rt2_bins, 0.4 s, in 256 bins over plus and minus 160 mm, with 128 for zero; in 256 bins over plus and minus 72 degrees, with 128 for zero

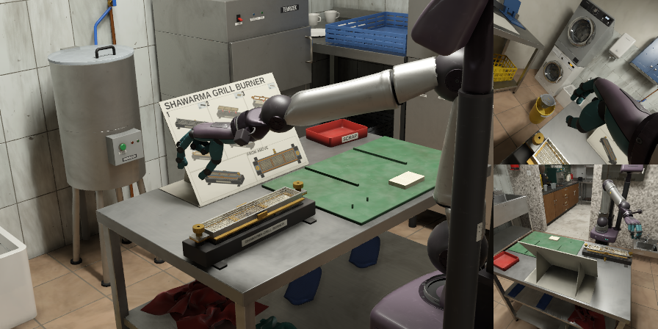R 516 319 222, 39 25 -89, 76 46 46, 34, tips 15 22 125, 24 71 125, 6 71 126, -10 40 67, -22 39 60. Base. Camera -659 1035 751, 75 -55 -36, -60 -80 -5

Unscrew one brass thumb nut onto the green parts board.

0 122 131 116 126 132 130 166 128 128 128 128 128 128 128 128 128 128 128 128 128 128 128 128 128 128
